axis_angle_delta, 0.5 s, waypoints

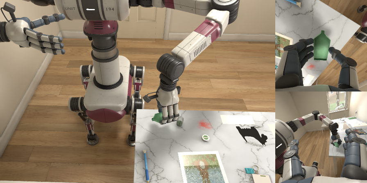R 480 -42 426, -21 97 -7, 97 20 -13, 126, tips 0 -75 145, 23 74 147, 0 74 147, -23 74 147. L 534 314 85, 9 -1 -100, -93 -37 -8, 42, tips 0 31 145, 23 -29 147, 0 -29 147, -23 -29 147. Camera 1088 221 769, -71 -2 -71, -3 100 0

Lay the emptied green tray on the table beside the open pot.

right position: 0.0 0.0 0.0; rotation: -0.15 0.00 0.99 0.1
left position: 0.0 -0.9 -5.9; rotation: 0.17 0.94 -0.30 5.4; gripper: 2.7; thumb: 0.0 -0.5 -0.1; index: 0.0 0.2 0.0; middle: 0.0 0.2 0.0; ring: 0.0 0.2 0.0
